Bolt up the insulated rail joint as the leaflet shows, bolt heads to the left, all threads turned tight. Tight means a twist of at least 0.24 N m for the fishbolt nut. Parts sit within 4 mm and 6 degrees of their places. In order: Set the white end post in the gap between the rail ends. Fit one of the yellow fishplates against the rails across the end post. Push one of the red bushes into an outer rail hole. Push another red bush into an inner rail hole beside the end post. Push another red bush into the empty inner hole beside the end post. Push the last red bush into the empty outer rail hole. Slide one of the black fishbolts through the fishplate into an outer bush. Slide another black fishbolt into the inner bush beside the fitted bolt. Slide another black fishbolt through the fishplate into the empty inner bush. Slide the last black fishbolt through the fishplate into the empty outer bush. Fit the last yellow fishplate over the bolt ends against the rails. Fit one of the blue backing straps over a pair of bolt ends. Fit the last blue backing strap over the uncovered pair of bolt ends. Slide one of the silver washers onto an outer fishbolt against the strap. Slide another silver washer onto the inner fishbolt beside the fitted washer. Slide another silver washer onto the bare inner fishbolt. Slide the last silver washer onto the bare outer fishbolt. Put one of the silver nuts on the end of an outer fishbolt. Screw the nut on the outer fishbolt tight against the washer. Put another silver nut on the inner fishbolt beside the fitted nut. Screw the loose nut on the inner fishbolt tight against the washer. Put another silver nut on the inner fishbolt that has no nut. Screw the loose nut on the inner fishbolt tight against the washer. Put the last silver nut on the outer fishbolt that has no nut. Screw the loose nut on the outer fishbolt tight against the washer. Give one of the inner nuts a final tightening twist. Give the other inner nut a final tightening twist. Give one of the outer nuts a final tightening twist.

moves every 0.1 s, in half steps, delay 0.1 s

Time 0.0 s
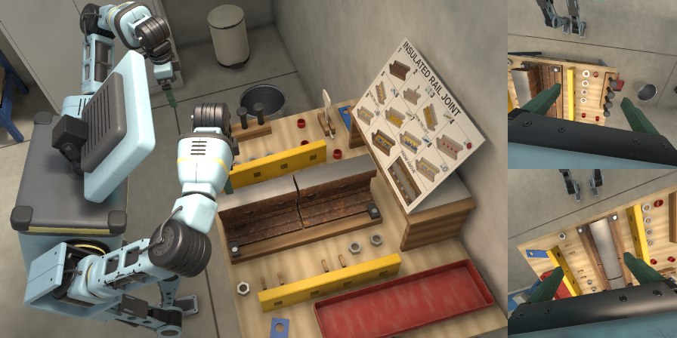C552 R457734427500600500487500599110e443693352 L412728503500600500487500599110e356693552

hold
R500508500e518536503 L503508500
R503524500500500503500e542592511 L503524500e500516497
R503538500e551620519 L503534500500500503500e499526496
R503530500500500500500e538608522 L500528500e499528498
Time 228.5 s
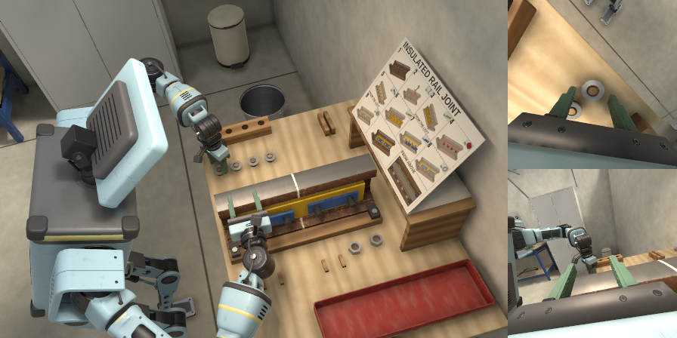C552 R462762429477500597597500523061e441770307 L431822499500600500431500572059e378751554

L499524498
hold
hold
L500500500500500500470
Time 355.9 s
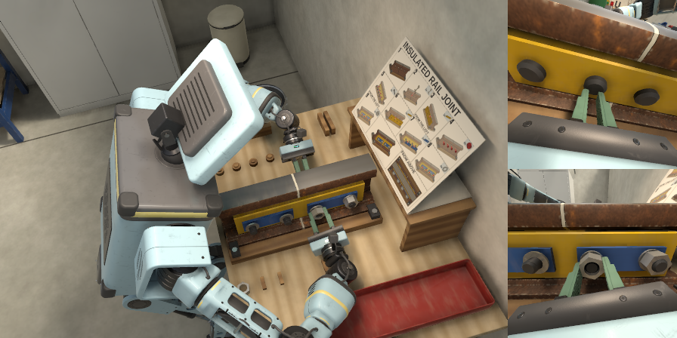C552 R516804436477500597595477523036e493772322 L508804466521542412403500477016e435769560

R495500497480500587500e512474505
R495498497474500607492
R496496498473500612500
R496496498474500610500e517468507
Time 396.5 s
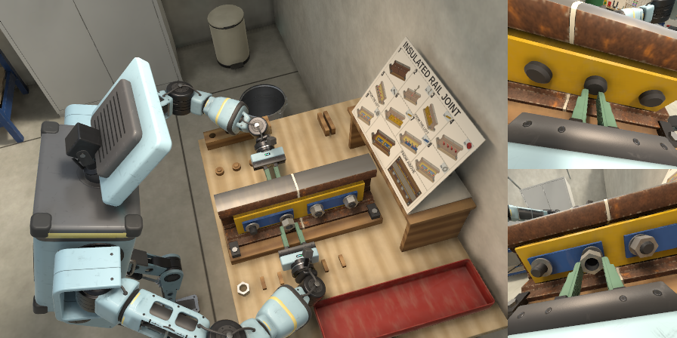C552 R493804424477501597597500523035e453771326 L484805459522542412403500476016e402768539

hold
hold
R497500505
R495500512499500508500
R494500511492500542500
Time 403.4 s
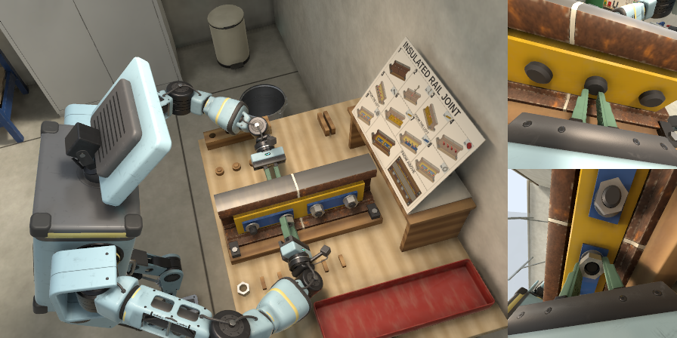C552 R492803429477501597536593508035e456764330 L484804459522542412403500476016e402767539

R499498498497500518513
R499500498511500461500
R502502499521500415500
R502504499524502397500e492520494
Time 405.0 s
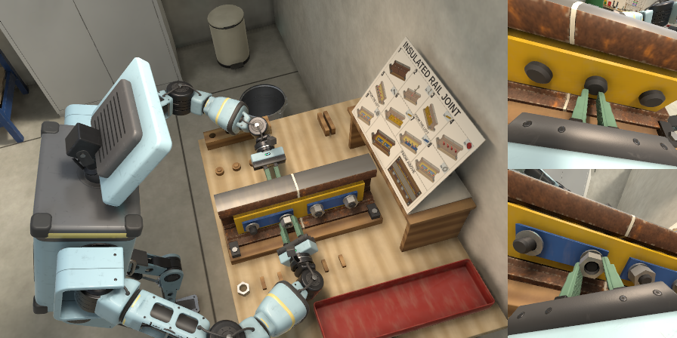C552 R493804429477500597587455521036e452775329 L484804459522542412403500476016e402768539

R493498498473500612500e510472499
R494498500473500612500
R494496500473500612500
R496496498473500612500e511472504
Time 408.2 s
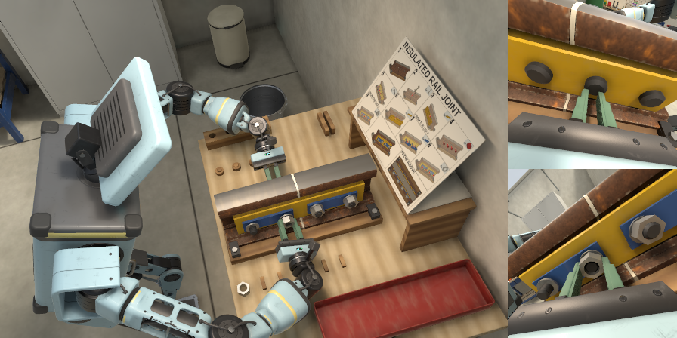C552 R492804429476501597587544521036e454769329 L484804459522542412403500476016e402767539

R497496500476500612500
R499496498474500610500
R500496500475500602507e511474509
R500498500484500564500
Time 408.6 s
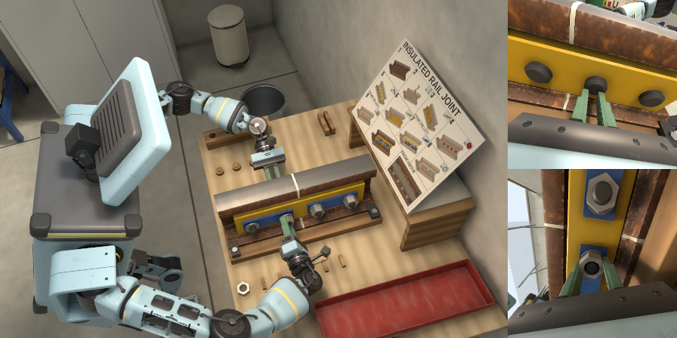C552 R491803429476500597526596506035e456764330 L484804459522542412403500476016e402768539

R500500500496500517513
R500500500510500460500
R502502499521502415500
R502504496527502394500e492524491
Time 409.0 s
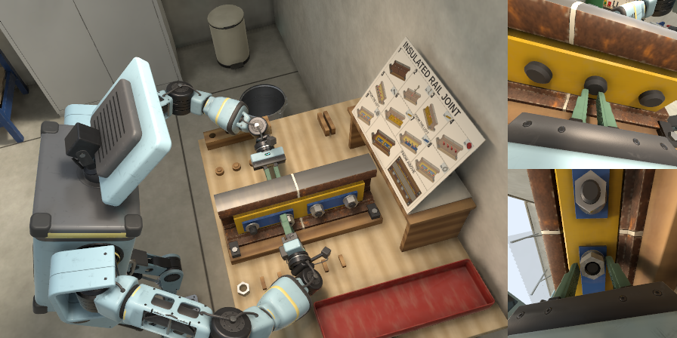C552 R491803430476500597529595507049e456763331 L484804459522542412403500476016e402768539

R502504496527500391500
R502502499526500393500
R502502499526502393500e490526495
R503502497527500391500
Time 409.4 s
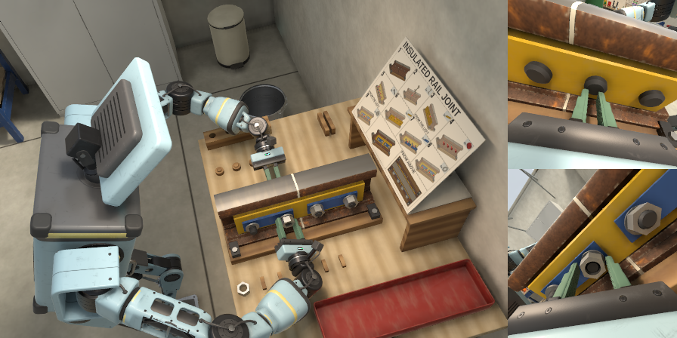C552 R491804430477500597588542521049e454768329 L484804459522542412403500476016e402768539

R503502497527500391500
R503502500527500394500e490522501
R503500500525500401480
R503500500516500436500
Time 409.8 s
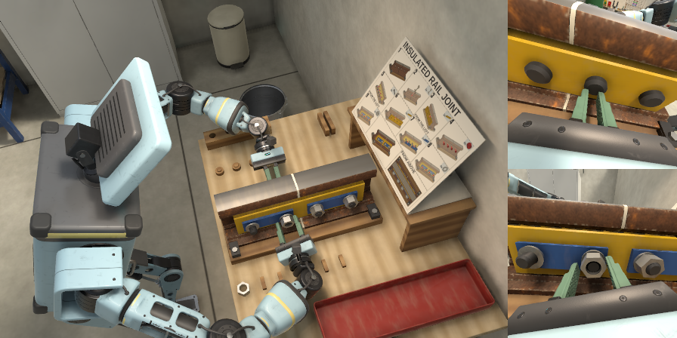C552 R492804430476500597589461522049e452774329 L484804459522542412403500476016e402768539

R502502499504500483500
R495502497492500542500
R495502497479500588500e509478498
R495500497474498607492
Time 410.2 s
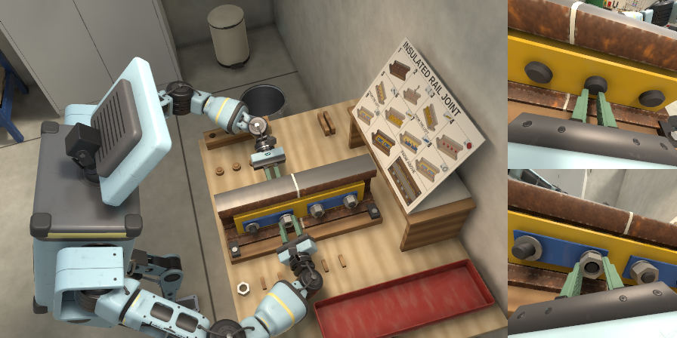C552 R492804430477500597591463522036e451775329 L484804459522542412403500476016e402768539

R495500497474498610500
R495498497473498612500e511472501
R496498498473500612500
R496496498473500612500e512470505
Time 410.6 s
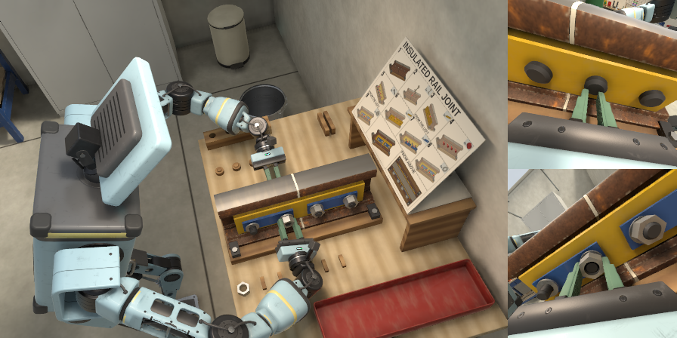C552 R492804430477501597587544521035e454770329 L484805459522542412403500476016e402768539

R497496500474500610500
R499496498474500610500
R499496498476500603500e511474509
R502498499486500563500
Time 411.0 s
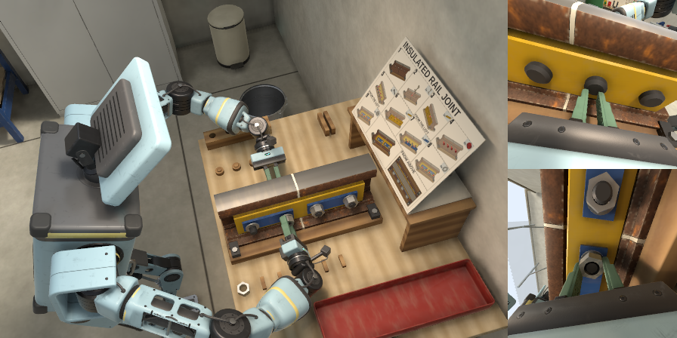C552 R491803430476501597526596506035e456764330 L484804459522542412403500476016e402767539

R502500499496500522500
hold
hold
R502500499500502500514
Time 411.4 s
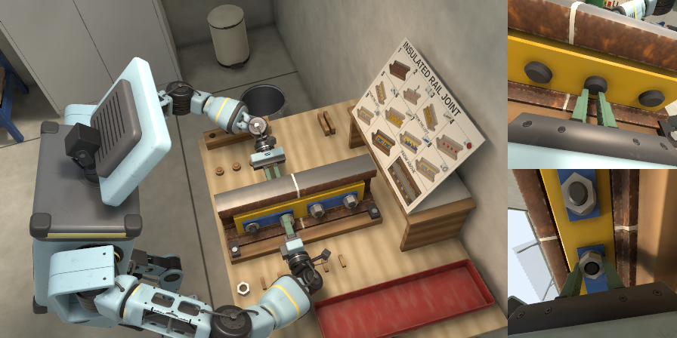C552 R491803430476500597507600501035e457762332 L484804459522542412403500476016e402768539

R502500499502502493500
R502500499511502455500
R499502498521500415500
R499504498527500397500e492524494
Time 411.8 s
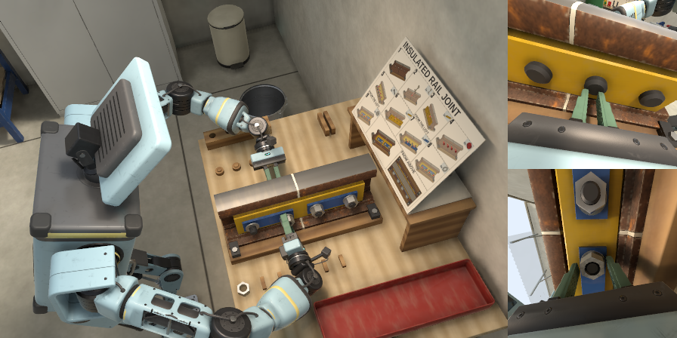C552 R491803430477501597530595507049e456763331 L484804459522542412403500476016e402768539

R502504499528500393500
R503502497527500391500
R503502497526502393500e489524494
R502502499526502393500
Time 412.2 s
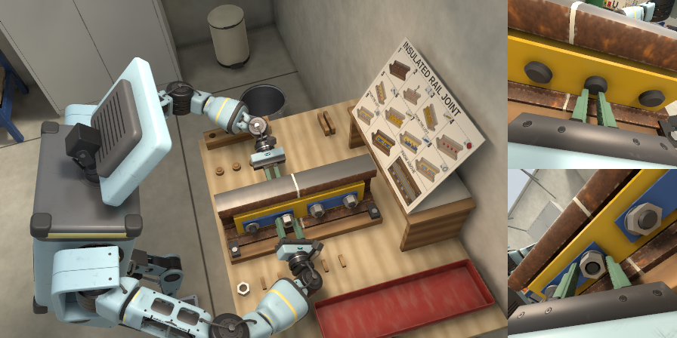C552 R492804430477500597592532522049e454770329 L484804459522542412403500476016e402768539

R502502499527500391500
R503502497527500391500e492524499
R503500500525500401480
R503500500515500439500
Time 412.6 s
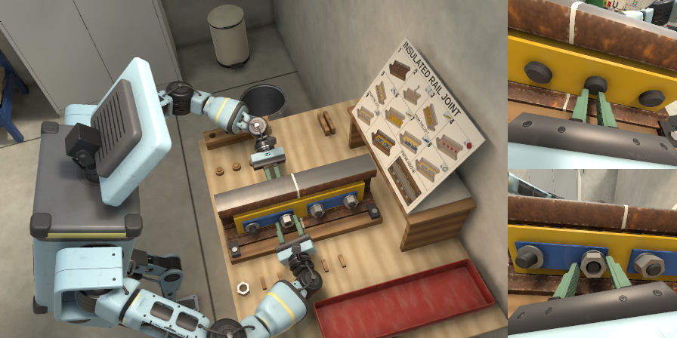C552 R492804430477500597589461522049e452774329 L484804459522542412403500476016e402768539

R502500499504500483500
R496502498490500540500
R495502497480500587500e509478498
R495502497474500607492
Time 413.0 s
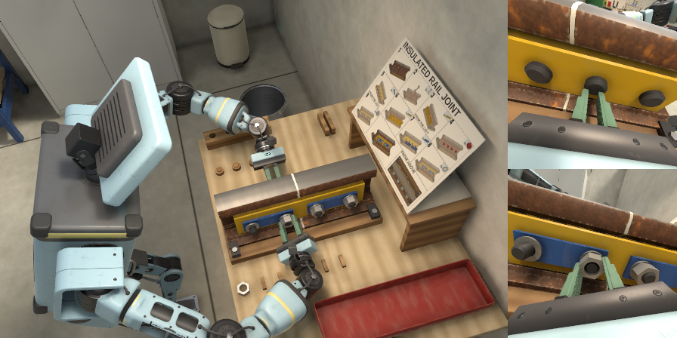C552 R492804430477500597590463522036e452775329 L484804459522542412403500476016e402768539

R495500497473500612500
R495500497473500612500
R496498498473500612500e511472504
R496498498473500612500
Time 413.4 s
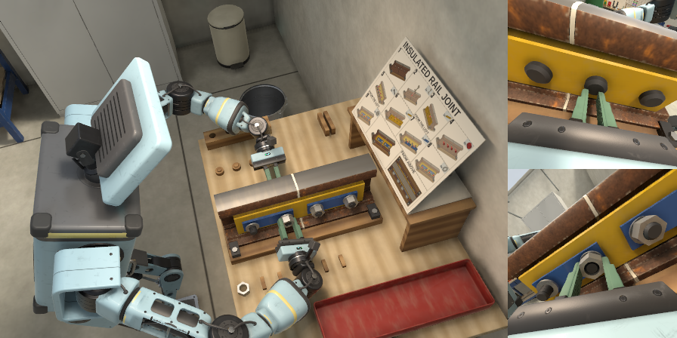C552 R492804430477500597587544521036e454770329 L484804459522542412403500476016e402768539

R496498498474500610500e511470506
R499496498474500610500
R499498498476500603507
R500498500484500564500
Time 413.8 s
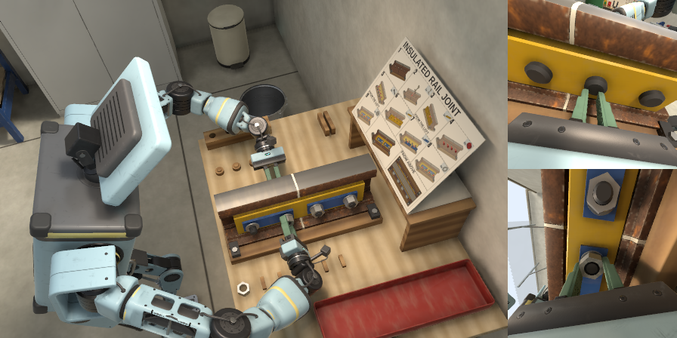C552 R491803430477500597526596506035e456764331 L484804459522542412403500476016e402767539

R502500499496500517513
R499500498510500460500e500504497
R499502498521500415500
R500502497525500395500
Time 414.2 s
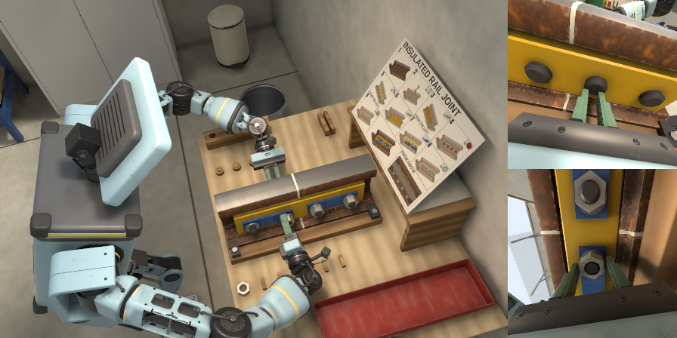C552 R491803430476500597530595507049e457763331 L484805459522542412403500476016e402768539

R503504497526502393500e491524492
R503504497527502391500
R502502499527500391500
R503502497526500393500e490524498
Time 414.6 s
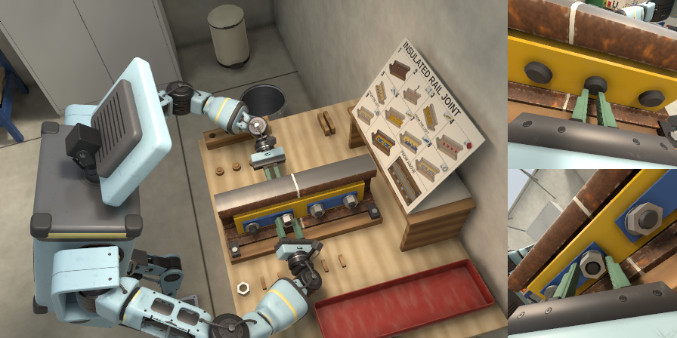C552 R491804430477500597589541521049e454768329 L484804459522542412403500476016e402768539

R504502499526500393500
R503500500528500393500e490522501
R502502499525500401480
R502500499516500436500
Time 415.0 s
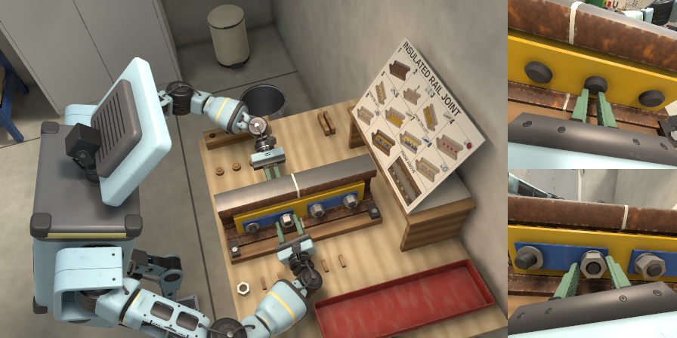C552 R492804430476500597586453521043e452775329 L484804459522542412403500476016e402768539

R502500499504500483500
R496502498490500543500
R496502498479500588500e507480499
R493502498474500607492
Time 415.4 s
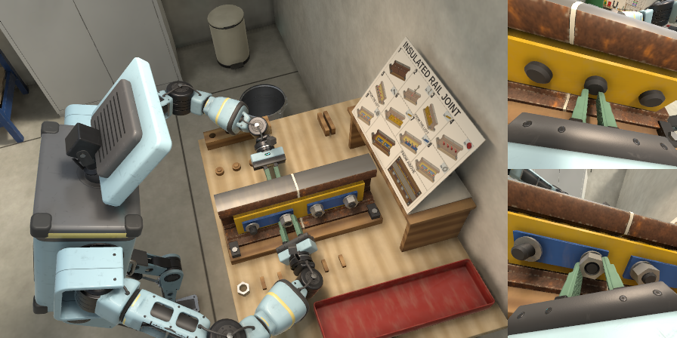C552 R492804430476500597591464522036e452775329 L484804459522542412403500476016e402768539

R493500498474500610500e511472501
R494500500473500612500
R496498498473500612500
R496498498473500612500e511474504
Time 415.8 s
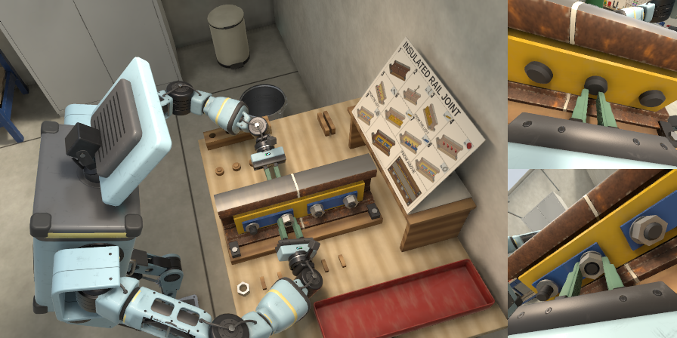C552 R492804430476500597587544521035e454769330 L484804459522542412403500476016e402767539

R497498500473500612500
R497498500474500610500
R499498498475500602500e509474508
R500498500484500564500
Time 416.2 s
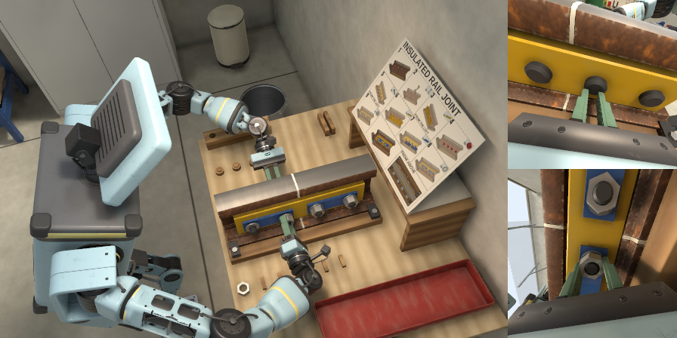C552 R491803430476500597526596506035e456764331 L484804459522542412403500476016e402768539

hold
hold
hold
R500500500501502502514
R500500500502502496500
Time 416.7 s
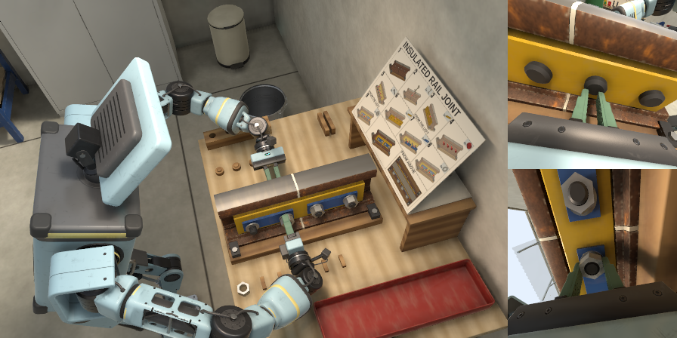C552 R491803430476500597508600502035e457762331 L484804459522542412403500476016e402768539

R500502500511500455500
R500502497520500413500e493516492
R502504496525502395500
R502500499527500391500
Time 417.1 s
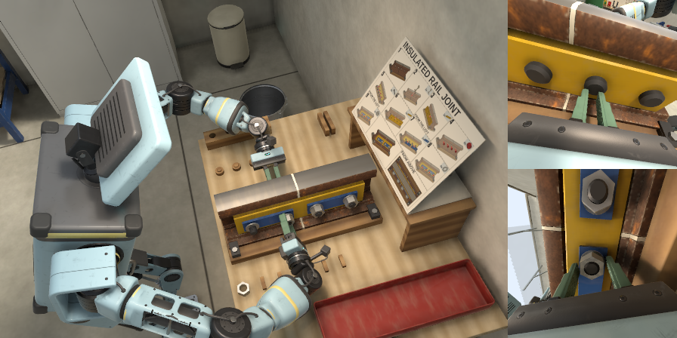C552 R491803430476500597539592509049e456764331 L484804459522542412403500476016e402768539

R502504499526500393500e490524495
R503502497527502394500
R503504497528500393500e490524498
R503502497527500391500
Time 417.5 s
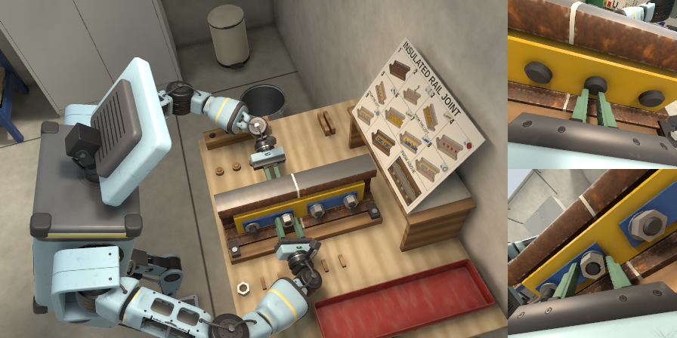C552 R491803430477500597592532522049e454770329 L484804459522542412403500476016e402768539

R503500500526500393500
R502500499524502400480e490520498
R502500499517500437500
R502500499505500485500
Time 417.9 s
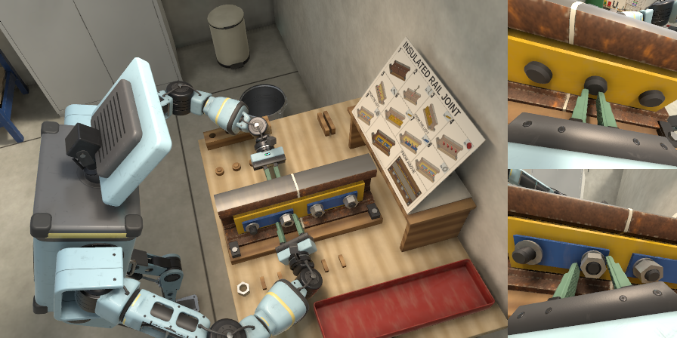C552 R492804430477500597586453521044e452775329 L484804459522542412403500476016e402768539

R496504498489500542500
R496504498477500586500
R494502500474500607492e511476501
R494502500473500612500
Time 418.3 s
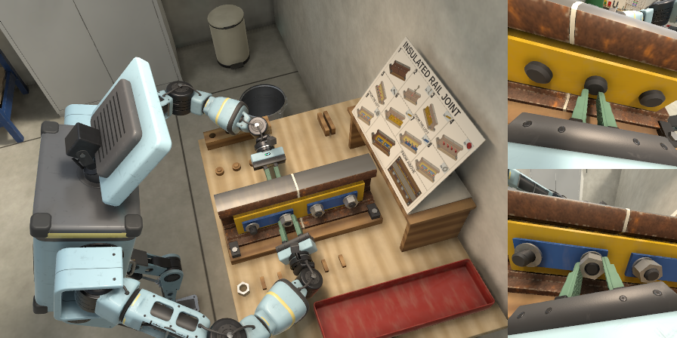C552 R492803430477500597594473523036e452774329 L484804459522542412403500476016e402768539

R494500500473500612500
R494500500473500612500e511472504
R496500498474500610500
R496498498474500610500
